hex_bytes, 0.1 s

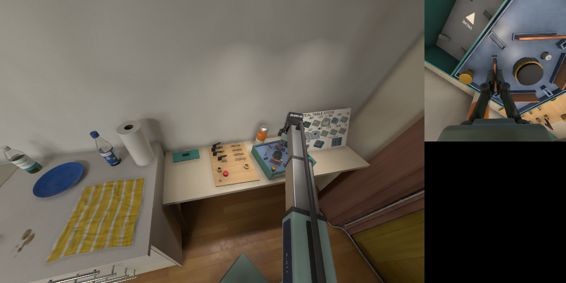R 465 696 664, 1 100 0, -49 1 -87, 3. Base. Camera 789, 0 70 72, 100 0 0

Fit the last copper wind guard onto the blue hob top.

800800800800800800D0E800800800
